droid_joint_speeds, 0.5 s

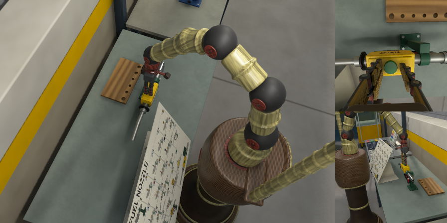R joints 28 18 43 84 0 35 -23, 531 -261 245, 0 0 -100, -7 -100 0, 41. Torso joints 425. Base. Camera 376 526 1556, 2 -46 -89, -97 -23 9

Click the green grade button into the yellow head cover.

[-0.06, -0.08, -0.02, 0.05, 0.00, 0.07, -0.03, 0.69, 0.000, 0.000, 0.000, 0.000]
